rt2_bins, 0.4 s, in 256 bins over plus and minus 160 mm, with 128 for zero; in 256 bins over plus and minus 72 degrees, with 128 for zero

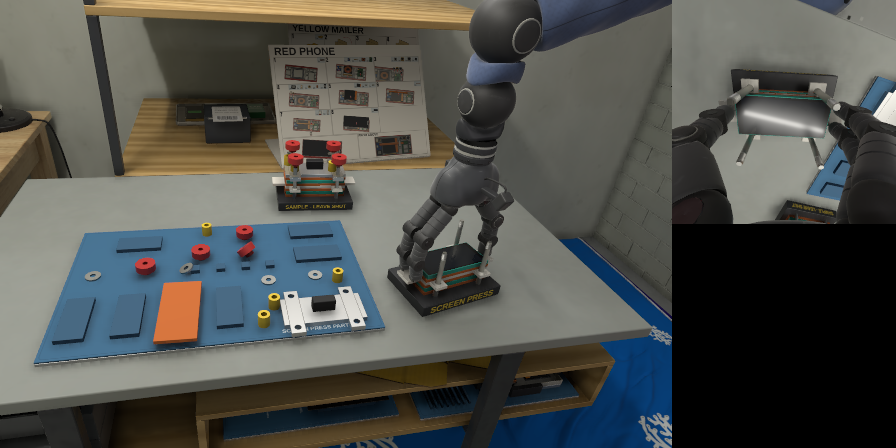R 568 -280 69, 0 0 -100, 19 98 0, 131, tips 0 -78 177, 15 75 178, -15 75 178. Base. Camera 170 296 522, 66 -54 -52, -60 -80 7

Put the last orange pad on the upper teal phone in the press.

0 128 128 128 128 128 128 23 128 128 128 128 128 128 128 128 128 128 128 128
